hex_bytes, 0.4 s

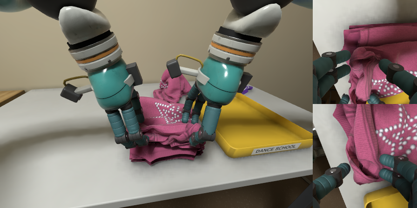R 76 176 218, -18 97 14, 8 -13 99, 41, tips 0 -29 145, 12 29 146, -12 28 147. L -36 174 218, 26 94 21, -5 -20 98, 39, tips 0 29 145, 12 -28 146, -12 -28 146. Base. Head -9 29. Camera 264, 0 48 88, 100 0 0

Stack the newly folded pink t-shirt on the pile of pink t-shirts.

7F17D37F8800800800ADB8008008008008008008008008008077CD7E4800800800AFD80083A8048007DA8008007DA800800800800800800
